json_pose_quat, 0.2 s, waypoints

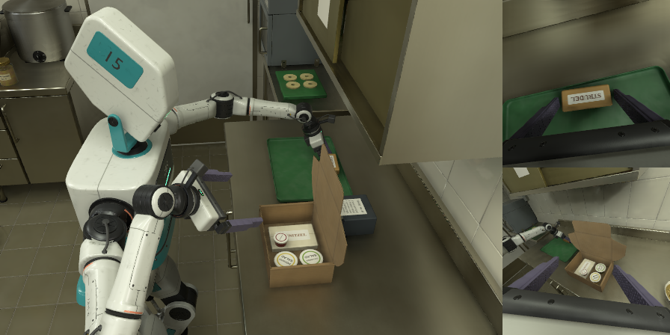R 356 -155 1234, 60 61 -52, 54 -78 -31, 128. L 681 471 874, 47 1 -88, 1 -100 0, 128. Base. Camera 399 -917 1916, -2 79 -61, 100 2 0
{"right": {"position": [0.356, -0.155, 1.234], "rotation": [0.272, -0.851, -0.185, -0.409], "gripper": 0.128}, "left": {"position": [0.681, 0.471, 0.874], "rotation": [0.002, -0.970, -0.004, -0.244], "gripper": 0.128}, "base": [0.000, 0.000, 0.000]}

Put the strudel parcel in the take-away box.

{"left": {"gripper": 0.095}}
